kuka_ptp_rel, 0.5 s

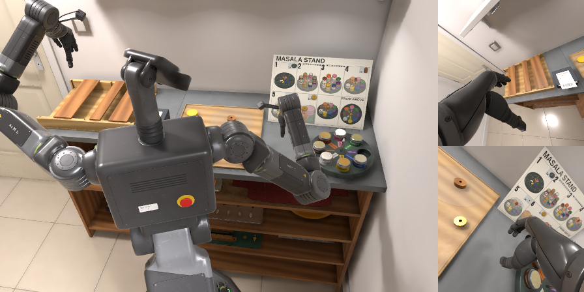R joints -12 45 34 120 41 -86 20, 350 -501 104, 1 -1 -100, 93 -38 1, 59, tips 15 10 125, 24 83 125, 6 84 126, -10 40 66, -22 39 60. L joints 112 45 -65 90 79 -102 41, 493 242 466, 0 0 -100, -100 2 0, 96, tips 15 12 123, 21 -106 124, 4 -106 125, -13 -107 122, -28 -104 102. Torso joints 341. Base. Camera -759 -55 1053, 74 -12 -66, -20 -98 -5

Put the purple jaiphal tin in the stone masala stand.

R: PTP_REL {A1 18.52, A2 -4.52, A3 -32.16, A4 11.75, A5 -15.25, A6 -14.50, A7 19.26}
R: GRIP(59.4)
